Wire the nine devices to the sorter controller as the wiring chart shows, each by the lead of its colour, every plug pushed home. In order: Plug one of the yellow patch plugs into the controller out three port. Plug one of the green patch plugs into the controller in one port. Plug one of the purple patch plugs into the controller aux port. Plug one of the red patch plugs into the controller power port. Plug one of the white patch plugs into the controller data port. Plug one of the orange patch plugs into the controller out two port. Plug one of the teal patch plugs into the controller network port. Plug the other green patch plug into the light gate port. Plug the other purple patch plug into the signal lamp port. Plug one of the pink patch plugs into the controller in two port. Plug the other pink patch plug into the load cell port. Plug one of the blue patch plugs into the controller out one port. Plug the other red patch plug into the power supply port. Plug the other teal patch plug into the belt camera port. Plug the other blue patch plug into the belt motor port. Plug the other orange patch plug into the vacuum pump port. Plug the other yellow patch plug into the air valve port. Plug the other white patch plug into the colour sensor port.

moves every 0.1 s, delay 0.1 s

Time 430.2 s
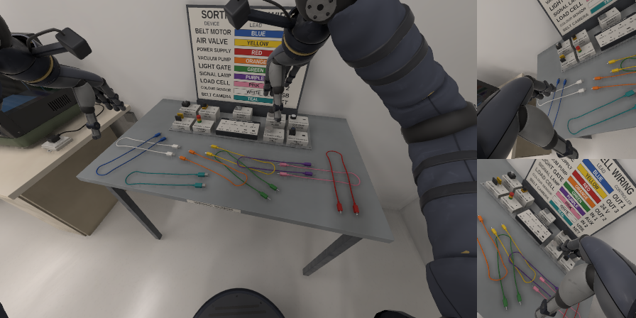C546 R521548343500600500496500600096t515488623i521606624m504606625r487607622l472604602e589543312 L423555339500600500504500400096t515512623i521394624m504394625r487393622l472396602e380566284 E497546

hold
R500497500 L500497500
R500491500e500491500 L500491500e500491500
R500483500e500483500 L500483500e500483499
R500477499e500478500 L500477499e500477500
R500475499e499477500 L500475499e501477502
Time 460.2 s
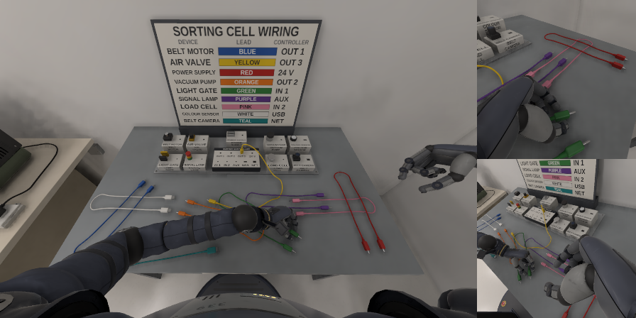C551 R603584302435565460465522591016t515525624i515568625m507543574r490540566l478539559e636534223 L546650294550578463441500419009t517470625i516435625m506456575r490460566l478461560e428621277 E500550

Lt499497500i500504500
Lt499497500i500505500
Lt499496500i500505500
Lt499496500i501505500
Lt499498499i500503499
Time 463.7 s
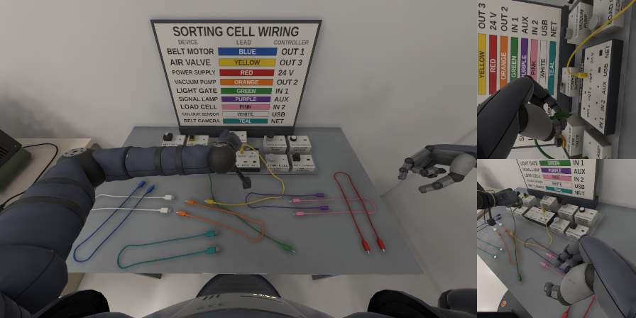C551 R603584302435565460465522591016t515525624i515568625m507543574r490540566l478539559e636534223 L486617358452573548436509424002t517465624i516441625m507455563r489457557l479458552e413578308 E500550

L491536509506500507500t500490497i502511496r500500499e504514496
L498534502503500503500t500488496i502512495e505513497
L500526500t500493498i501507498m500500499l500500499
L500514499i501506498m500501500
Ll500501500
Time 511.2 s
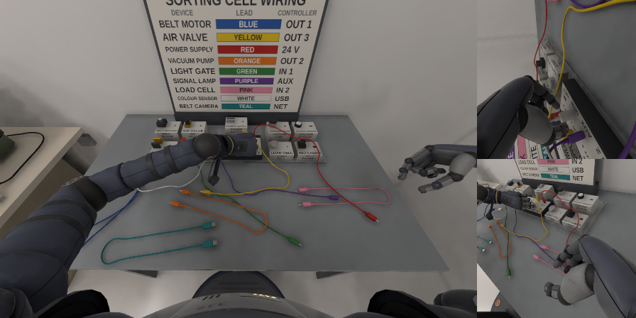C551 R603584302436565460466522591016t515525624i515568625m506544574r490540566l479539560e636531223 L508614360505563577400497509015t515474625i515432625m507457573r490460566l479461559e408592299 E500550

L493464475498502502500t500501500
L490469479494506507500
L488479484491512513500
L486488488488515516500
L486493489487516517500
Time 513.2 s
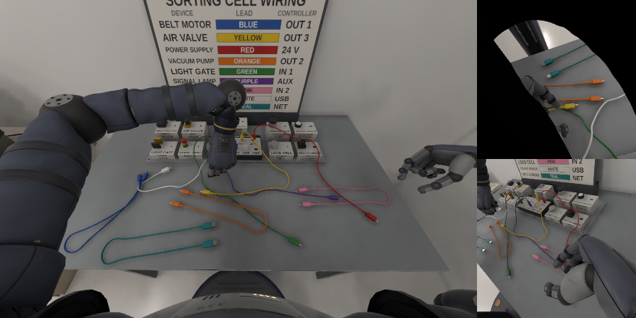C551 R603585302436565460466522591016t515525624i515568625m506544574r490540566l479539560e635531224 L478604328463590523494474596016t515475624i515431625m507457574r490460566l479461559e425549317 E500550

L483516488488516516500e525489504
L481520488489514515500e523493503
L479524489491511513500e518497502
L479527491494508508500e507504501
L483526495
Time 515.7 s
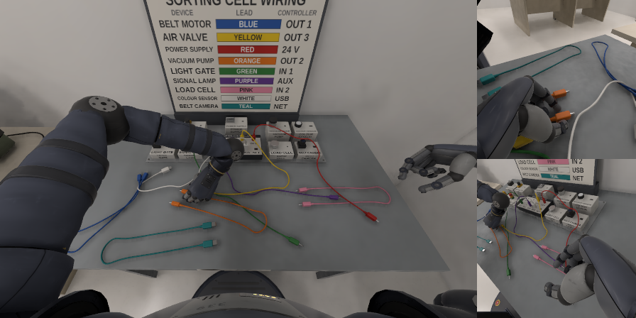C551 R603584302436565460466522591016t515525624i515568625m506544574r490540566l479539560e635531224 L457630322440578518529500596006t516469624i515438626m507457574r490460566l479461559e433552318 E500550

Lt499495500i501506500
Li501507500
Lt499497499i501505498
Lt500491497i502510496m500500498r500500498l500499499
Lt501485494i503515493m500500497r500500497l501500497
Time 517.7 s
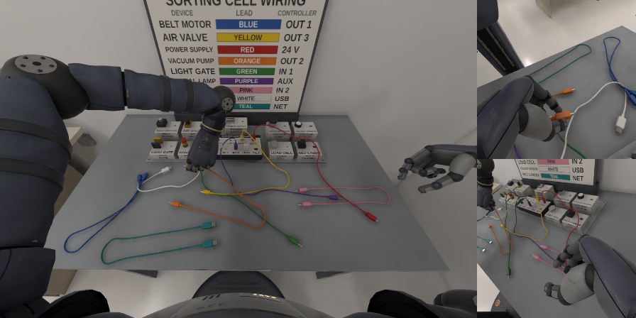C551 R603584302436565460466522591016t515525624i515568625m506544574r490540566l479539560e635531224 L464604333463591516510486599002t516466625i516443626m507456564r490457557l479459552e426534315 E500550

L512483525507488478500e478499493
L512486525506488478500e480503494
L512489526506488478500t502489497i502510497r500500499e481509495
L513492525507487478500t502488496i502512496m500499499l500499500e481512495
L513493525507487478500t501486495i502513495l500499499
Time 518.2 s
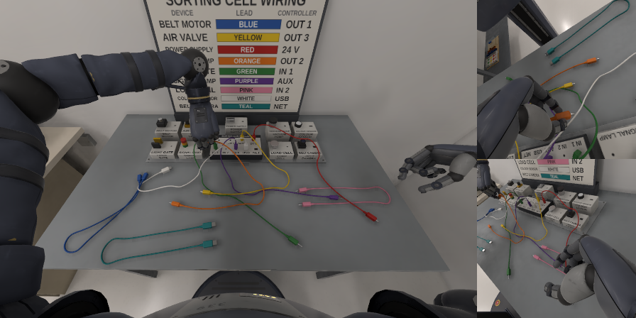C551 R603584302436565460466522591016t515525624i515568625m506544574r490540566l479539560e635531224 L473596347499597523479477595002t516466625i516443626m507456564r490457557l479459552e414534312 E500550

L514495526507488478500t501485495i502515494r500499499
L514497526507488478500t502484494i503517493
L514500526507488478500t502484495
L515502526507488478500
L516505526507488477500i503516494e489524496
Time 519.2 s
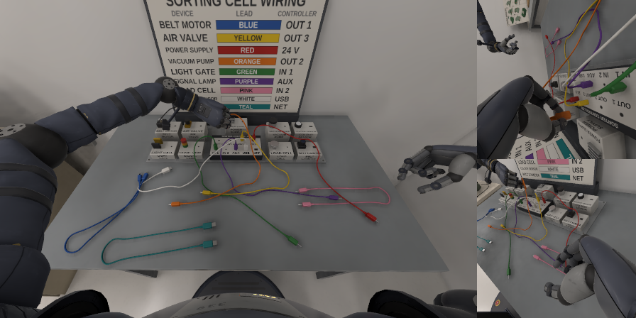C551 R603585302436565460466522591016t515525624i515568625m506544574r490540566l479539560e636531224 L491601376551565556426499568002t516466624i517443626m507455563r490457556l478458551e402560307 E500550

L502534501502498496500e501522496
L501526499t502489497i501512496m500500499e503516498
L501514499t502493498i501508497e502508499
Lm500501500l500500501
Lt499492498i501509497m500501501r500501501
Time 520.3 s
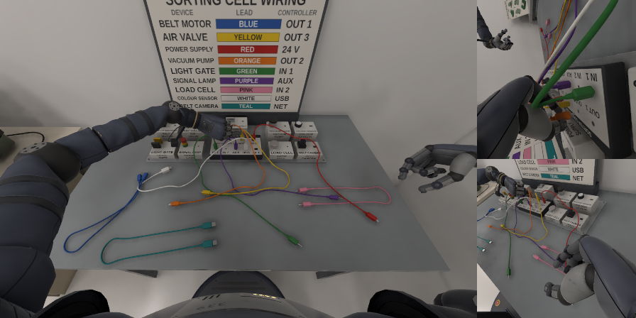C551 R603584302436565460466522591016t515525624i515568625m506544574r490540566l479539560e636531224 L492614377552561559424501565002t515467625i516443626m507456563r490458557l478458552e402570305 E500550

L501505500499500498500
L500505500
L500505499
L500504500
hold
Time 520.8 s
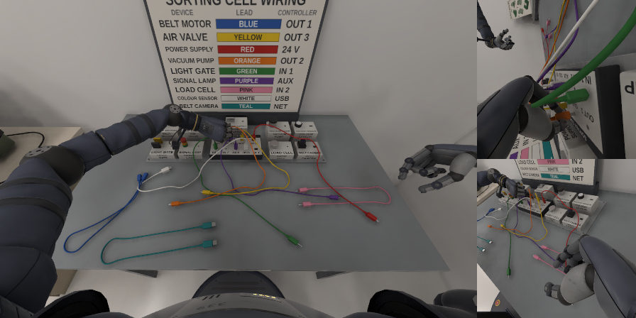C551 R603584302436565460466522591016t515525624i515568625m506544574r490540566l479539560e636531224 L492616377554561558424504565002t515466625i516443626m507456563r490458557l478458552e403572305 E500550

Lt501491497i502510497m500500501l501501500
Lt501489497i502512496
Lt501488496i502513495m500499500r500499499
Lt502484495i503518494
Lt503475490i505526488
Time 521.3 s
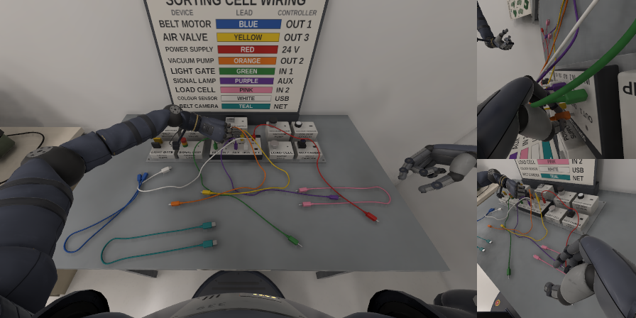C551 R603584302436565460466522591016t515525624i515568625m506544574r490540566l479539560e636531224 L492616377554561559425504565002t514466624i516443626m507456564r490458557l478459552e403573305 E500550

L499502500t504468486i506532483
L498504501t504468485i506533482l500499500
L498506502m500500499
L498508502t505468485i506533482
L497510503
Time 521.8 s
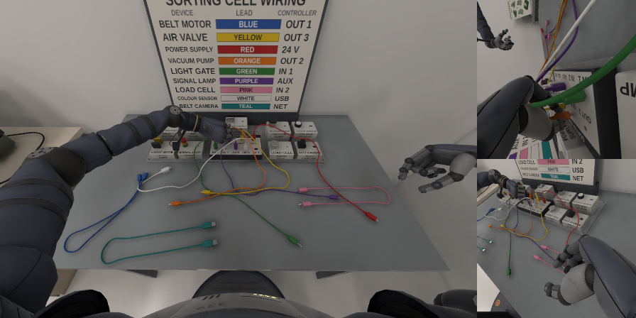C550 R603584302436565460466522591016t515525624i515568625m506544574r490540566l479539560e635531224 L492617377554560558425504566001t514465624i516444626m507455564r490457556l478458551e403573305 E500550

L497511503
L497512503
L497511504
L497508504
L498505502
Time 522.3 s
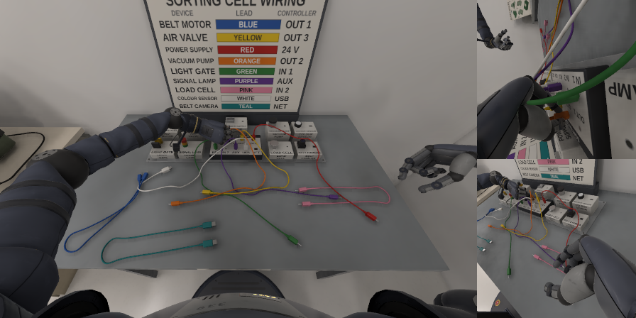C550 R603584303436565460466522591016t515525624i515568625m506544574r490540566l479539560e635531224 L492619378555560558425504566000t514464624i516443626m507455563r490457556l478458551e404575305 E500550

L500501501
L500501500
hold
hold
Lt504469486
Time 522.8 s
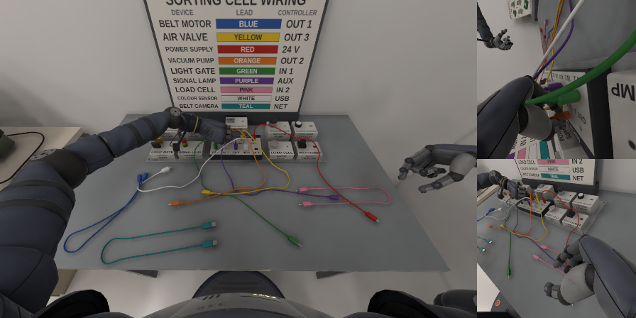C551 R603584302436565460466522591016t515525624i515568625m506544574r490540566l479539560e635531224 L492618377554560558425504565001t514465624i516444626m507455563r490457556l478458551e403574305 E500550

Lt503477491i504524489m499500502r500501501l501501501
Lt502493497i501506496m499501504r500502506l501502505
Lt501505500i499493499m499501510l501502507
Lt500507500i498491499m500501505
Lt501508501i499491500m500500503r500500502l500501504
Lt500507501i499495501m500500502r500500502l500500502
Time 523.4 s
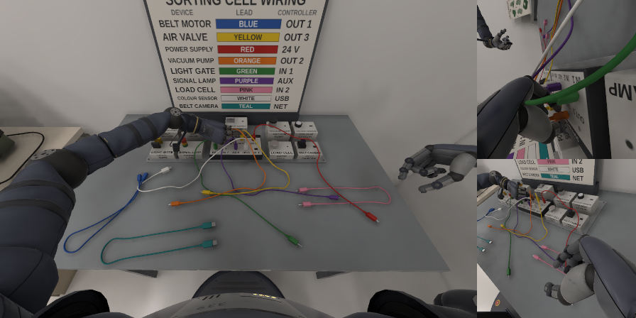C551 R603584302436565460466522591016t515525624i515568625m506544574r490540566l479539560e635531223 L492619377554561558424504565008t515469624i515437625m506456571r490459562l479460558e403574305 E500550

Li500499500l500500501
L499498500i500501500r500500502
L496493496m500500502
L492486490500500499500t500499500e486489495
L487478485t500498500r500501501
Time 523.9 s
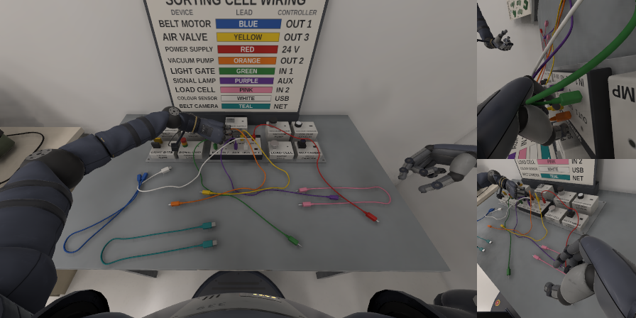C551 R603584302436565460466522591016t515525624i515568625m506544574r490540566l479539560e635531223 L490617376554561559424504565015t515475625i515434625m506456573r490459565l479461559e402574304 E500550

L482471481499500499500t500500499i500498500m500500501
L477466477497499500500t500501500
L472463476495496499500
L469469475488492498500e469478474
L467477474481487497500
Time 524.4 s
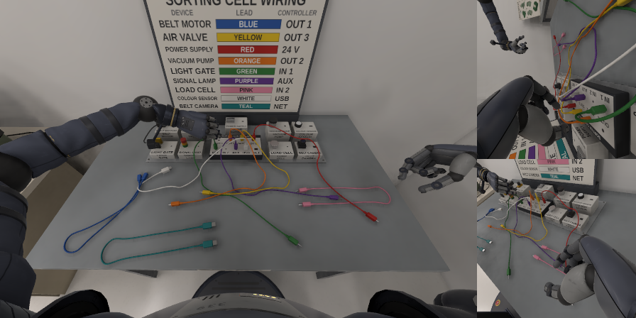C551 R603584302436565460466522591016t515525624i515568625m506544574r490540566l479539560e635531224 L478600364552563557421509561016t515475625i515432625m506456574r490460566l479461559e387565295 E500550

L466483474478485497500
L466486474478485497500
L466488475478485497500
L466490475478485497500
L466491476479485497500
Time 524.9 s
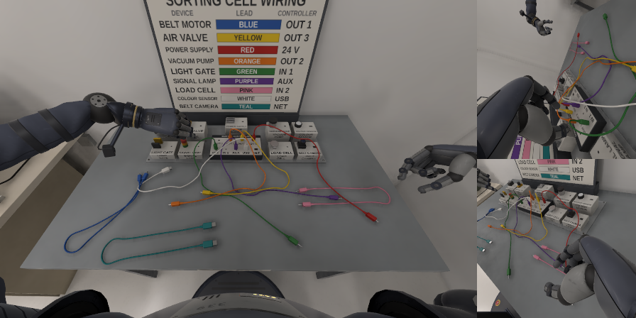C551 R603585302436565460466522591016t515525624i515568625m506544574r490540566l479539560e636531224 L459593349542581541410532528016t515475625i515432625m506456574r490460566l479461559e372556278 E500550

L466492476479485497500e484489466
L466493476478485497500
L466494477478485497500
L466495477478485498500
L466495477478485498500
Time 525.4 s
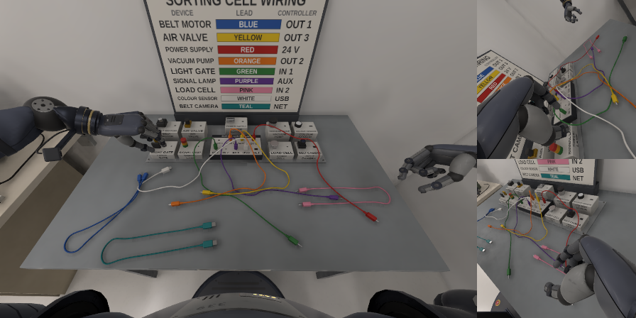C551 R603584302436565460466522591016t515525624i515568625m506544574r490540566l479539560e636531224 L439589335538591516410540485016t515475625i515432625m506456574r490460566l479461559e364551259 E500550

L467495477478485497500
L468496478478485497500
L468497479478485497500
L468497479479485497500
L469498479479485498500
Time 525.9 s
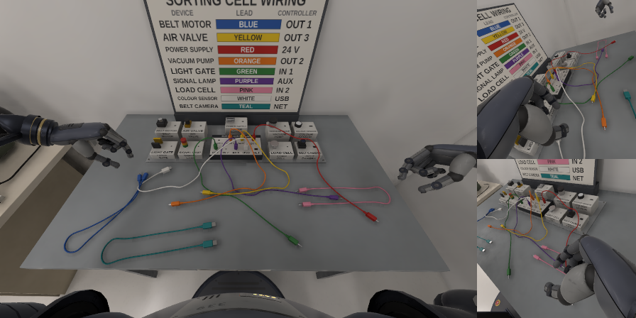C551 R603584302436565460466522591016t515525624i515568625m506544574r490540566l479539560e636531224 L421586322542590489422530445016t515475625i515432625m506456574r490460566l479461559e361551242 E500550

L469498479478485498500
L470498480478485497500
L472499482478485497500
L474500483478485498500e500502485
L476500484478485498500e501502487
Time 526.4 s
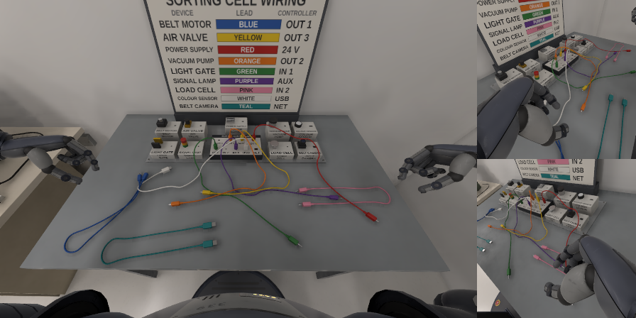C551 R603584302436565460466522591016t515525624i515568625m506544574r490540566l479539560e636531224 L405585310553579468444504417016t515475625i515432625m506456574r490460566l479461559e361550229 E500550

L481500487479485497500e500500491
L486501491480486498500e501499494
L492501496488491499500
L497500499496497500500
hold
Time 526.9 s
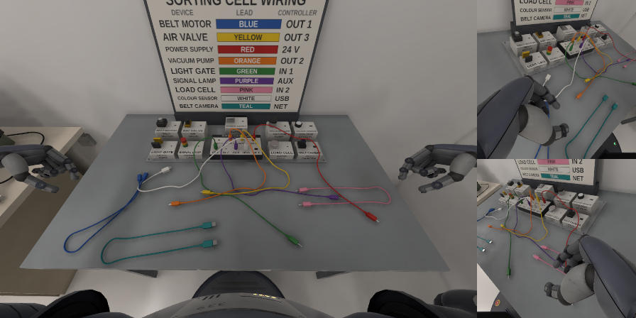C551 R603584302436565460466522591016t515525624i515568625m506544574r490540566l479539560e636531224 L397585305564565459464478409016t515475625i515432625m506456574r490460566l479461559e362551224 E500550

hold
B500500501
B500500510
B500500526
R499500501 B500500544
L498500499 B500500556
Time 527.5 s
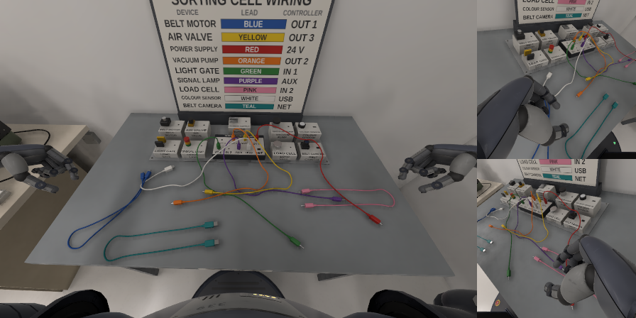C551 R603584302435565460466522591016t515525624i515568625m506544574r490540566l479539560e635531224 L397585305563565458464477410016t515475625i515432625m506456574r490460566l479461559e362551224 E500550

B500500562
R499499500 B500500561
B500500554
B500500542
L501500500 B500500525
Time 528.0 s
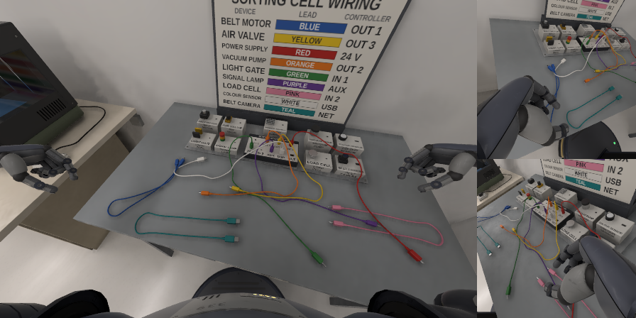C551 R603584303436565460466522591016t515525624i515568625m506544574r490540566l479539560e636531224 L397585304564565458464477410016t515475625i515432625m506456574r490460566l479461559e362551224 E500550

R501501499
R502501499 L502500501
hold
hold
hold
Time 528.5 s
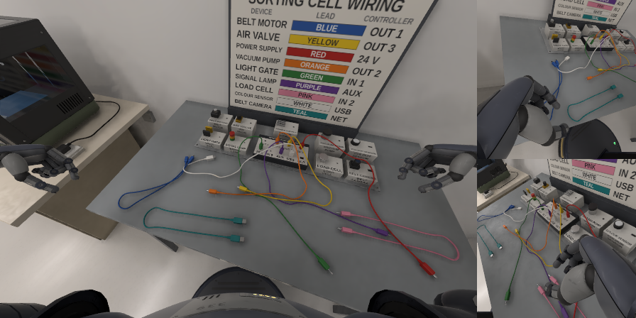C551 R603584302436565460466522591016t515525624i515568625m506544574r490540566l479539560e635531224 L398585305564565458464477410016t515475625i515432625m506456574r490460566l479461559e362551224 E500550

hold
hold
hold
R500498500 L500497500
R500492500e500492500 L500492500e500492500
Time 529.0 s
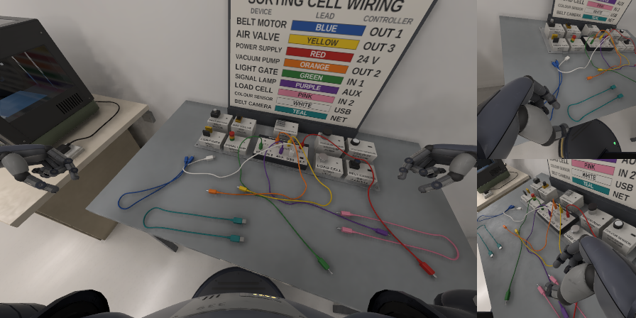C551 R603584302436565460466522591016t515525624i515568625m506544574r490540566l479539560e636531224 L398585305564565458464477410016t515475625i515432625m506456574r490460566l479461559e362551224 E500550

R500485500e500485500 L500486500e500484500
R500481500e500481500 L500481500e500481500
R500477500e500480499 L500477500e500481500
R500475500e500478499 L500475500e500479500
R500476500e500477500 L500476499e500478500
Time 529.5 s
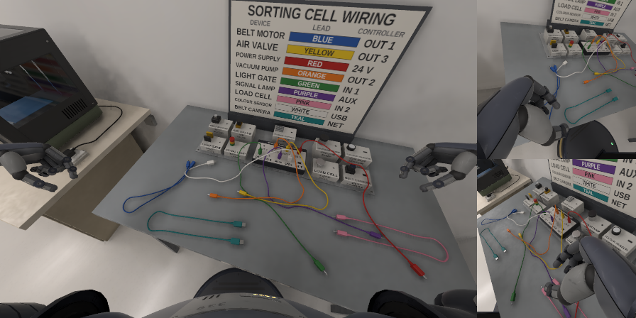C551 R603583303436565460466522591016t515525624i515568625m506544574r490540566l479539560e636532223 L398583305564565458464478410016t515475625i515432625m506456574r490460566l479461559e362552224 E500550

R500477500e500477500 L500477499e500478500
R500478500e500478500 L500479500e500478500
R500479500e500479500 L500480500e500478500
R500480500e500479500 L500480500e500478500
R500479500e500479500 L500478500e500479500
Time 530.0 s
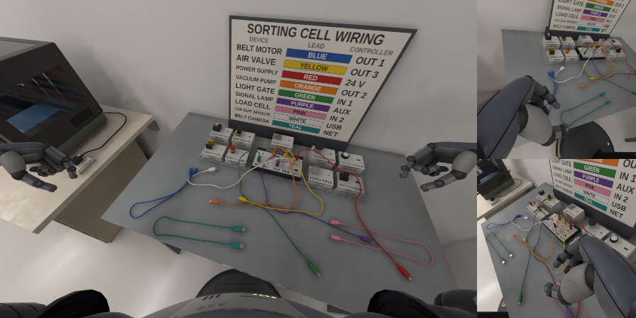C551 R603583303436565460466522591016t515525624i515568625m506544574r490540566l479539560e636532223 L398583305564565458464477410016t515475625i515432625m506456574r490460566l479461559e362552224 E500550

R500479499e500479500 L500478500e500479500
R500478499e500479500 L500478500e500479500
R500479500e500479500 L500480500e500479500
R500480500e500479500 L500480500e500479500
R500481500e500480501 L500481500e500479500
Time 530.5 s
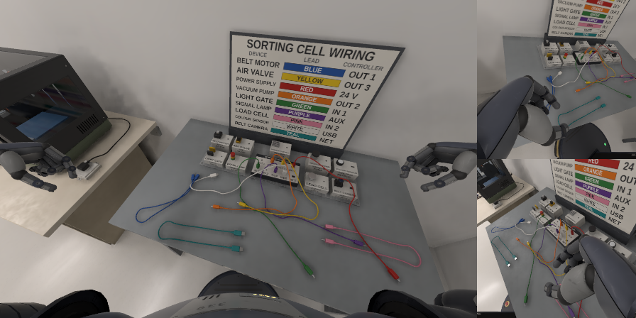C551 R603583302436565460466522591016t515525624i515568625m506544574r490540566l479539560e635532223 L398583305564565458464477410016t515475625i515432625m506456574r490460566l479461559e362552224 E500550

R500484500e500481501 L500484500e500480500
R500490500e501486501 L500490500e500485500
Re501495502 L500496500
hold
hold
